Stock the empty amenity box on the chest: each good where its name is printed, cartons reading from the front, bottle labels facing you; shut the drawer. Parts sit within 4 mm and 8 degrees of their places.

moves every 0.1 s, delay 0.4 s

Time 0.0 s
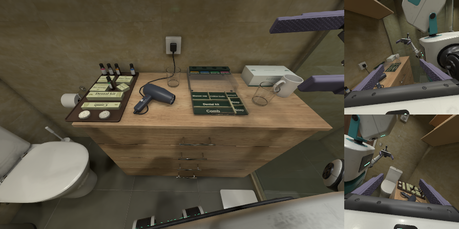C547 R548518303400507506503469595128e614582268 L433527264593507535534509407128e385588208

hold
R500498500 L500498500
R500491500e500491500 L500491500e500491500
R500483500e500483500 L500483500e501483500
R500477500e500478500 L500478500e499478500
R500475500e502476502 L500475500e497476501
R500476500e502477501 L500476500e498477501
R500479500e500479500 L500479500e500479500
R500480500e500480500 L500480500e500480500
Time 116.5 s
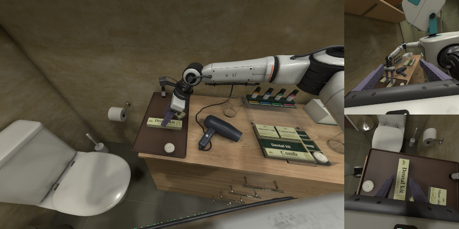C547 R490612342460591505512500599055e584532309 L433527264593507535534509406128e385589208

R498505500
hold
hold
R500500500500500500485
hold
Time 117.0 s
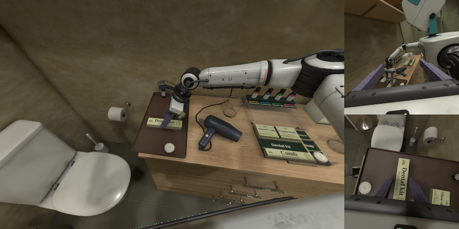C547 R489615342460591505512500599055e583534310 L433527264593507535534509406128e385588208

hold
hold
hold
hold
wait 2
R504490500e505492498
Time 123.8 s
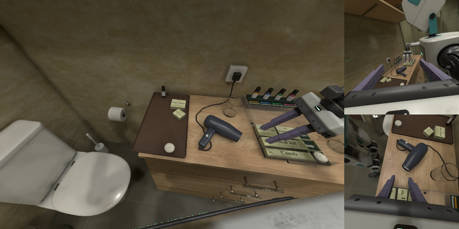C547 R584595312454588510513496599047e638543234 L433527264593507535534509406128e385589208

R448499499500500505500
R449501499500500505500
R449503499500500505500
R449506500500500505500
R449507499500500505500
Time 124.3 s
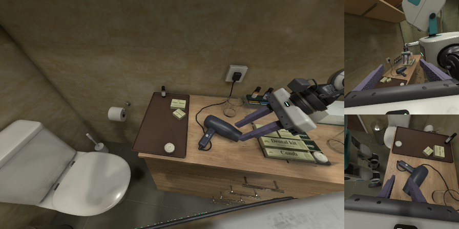C547 R556592311447584509513498599047e638539246 L433527264593507535534509406128e385588208

R450508499500500505500e485490539
R451511500501500505500e481489541
R454517501501500504500
R457524501501500504500
R463526501501501504500
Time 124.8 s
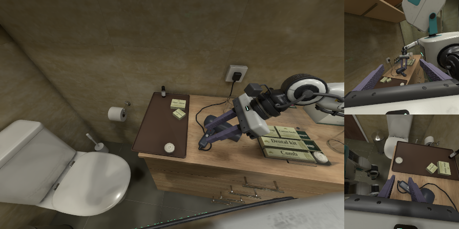C547 R527595310440580508513500599047e632534266 L433527264593507535534509406128e385588208

R469524500500501503500
R476519500500500502500
R482514501501500502500
R491507501
hold
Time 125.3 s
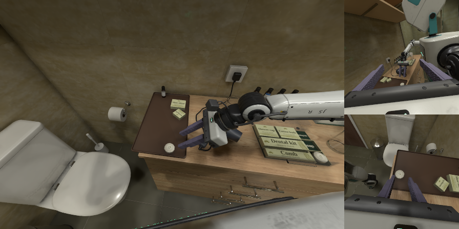C547 R507605310435576508513501599047e621533283 L433527264593507535534509406128e385589208

hold
hold
hold
R497503500500500500511
R493506500
R491508500e490501510
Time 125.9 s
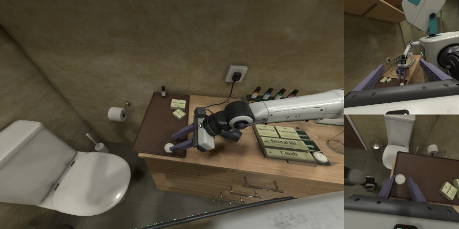C547 R500610310434574509513500599047e615536291 L433527264593507535534509406128e385589208

R491508500
R493507499
R496507499
R497507500
R497508501
hold
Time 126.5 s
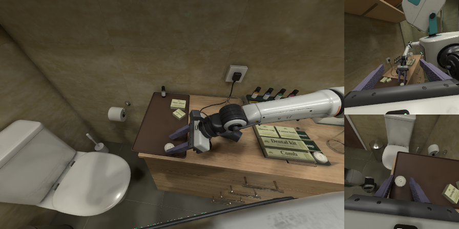C547 R496614309434574509513500599058e611537295 L433527264593507535534509406128e385589208

R499502500
R499500499500499500500
hold
hold
R501500500500500500485
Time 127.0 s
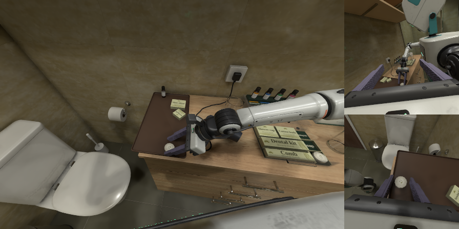C547 R495617310434574509513500599058e609539296 L433527264593507535534509406128e385589208

hold
R500500500
hold
hold
hold
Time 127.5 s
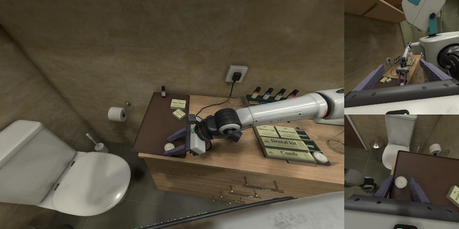C547 R495617309433574508513500599058e609539296 L433527264593507535534509406128e385589208

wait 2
R504489503500502500497
R509479506500504500500
R520475513500509499500
R531475521500513500500
R540473526500517500500
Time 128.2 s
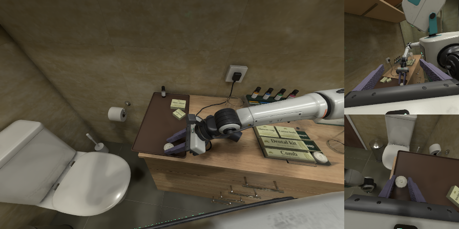C547 R495617309433574508513500599044e609539296 L433527264593507535534509406128e385589208

R545472528500519500500e529490463
R547471528500520500500
R548472528500521500500
R551479529500522499500
R553486529500524499500
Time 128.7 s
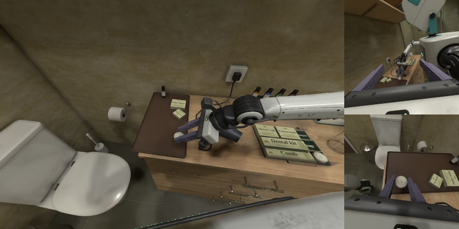C547 R511602320437574524536500593044e624533280 L433527264593507535534509406128e385589208

R556490528501525500500
R559492526501526500500
R561493523500527500500
R561494519500528499500
R563495514500529499500
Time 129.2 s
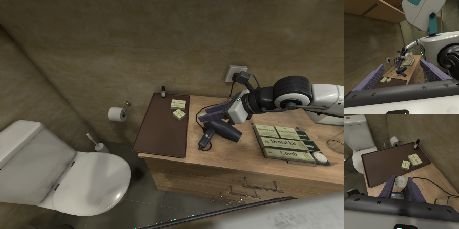C547 R539591335453574547571500570044e634535261 L433528264593507535534509406128e385589208

R564496510500530499500e503507480
R563501504500530499500e502508483
R562506498500530499500e501508484
R561511492501530499500
R561515487501530500500
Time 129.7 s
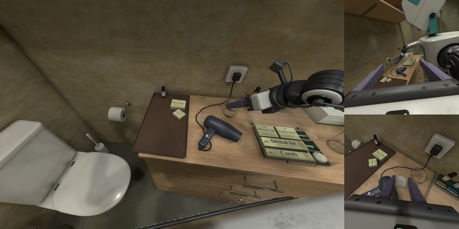C547 R573587346483574565597500525044e637538248 L433527264593507535534509406128e385589208

R559518480500530500500
R558517476500530499500
R556517472500529499500e499506486
R554517469500529500500
R552517466500528500500
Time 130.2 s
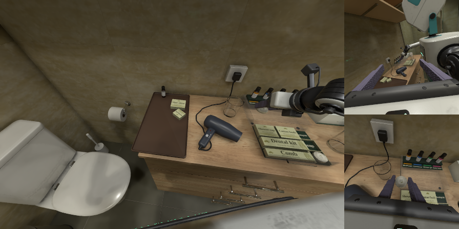C547 R607592342521574564595501469044e638541238 L433527264593507535534509406128e385588208

R550517464499527499500
R544516467499524499500
R537515472500521500500e499504492
R528514478500516500500
R519511484500511500500
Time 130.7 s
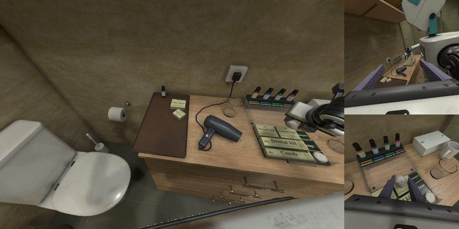C547 R637602326551574544565501424044e638543230 L433527264593507535534509406128e385589208

R510507492
R503502498
hold
hold
hold
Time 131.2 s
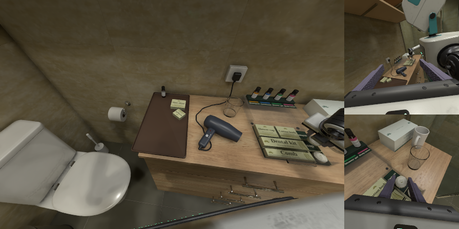C547 R653609314562574527539500408044e637544227 L433527264593507535534509406128e385589208

hold
R499500500500501500500
hold
R500500501
hold
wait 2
